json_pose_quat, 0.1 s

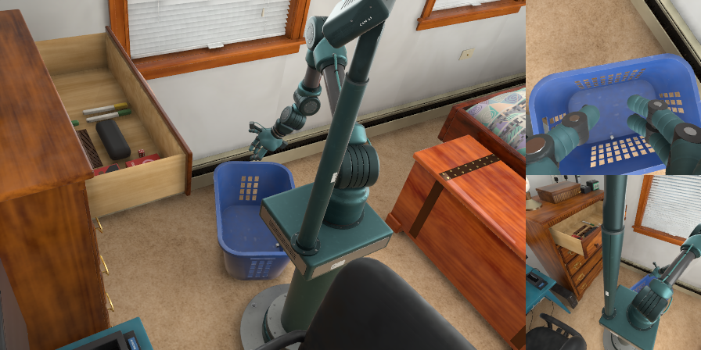R 518 0 623, 34 37 -87, 83 -55 9, 26, tips 0 -23 144, 35 102 130, 12 21 146, -12 21 147, -35 102 130. Camera -702 860 1914, 58 -44 -68, -49 -86 13
{"arm": {"position": [0.518, 0.000, 0.623], "rotation": [0.081, -0.845, -0.468, -0.245], "gripper": 0.026, "thumb": [0.000, -0.023, 0.144], "index": [0.035, 0.102, 0.130], "middle": [0.012, 0.021, 0.146], "ring": [-0.012, 0.021, 0.147], "little": [-0.035, 0.102, 0.130]}}

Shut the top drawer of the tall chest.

{"arm": {"position": [0.513, 0.027, 0.678], "rotation": [0.108, -0.817, -0.494, -0.278], "gripper": 0.027, "index": [0.035, 0.102, 0.129], "middle": [0.012, 0.022, 0.146], "ring": [-0.012, 0.021, 0.146], "little": [-0.035, 0.102, 0.129]}}
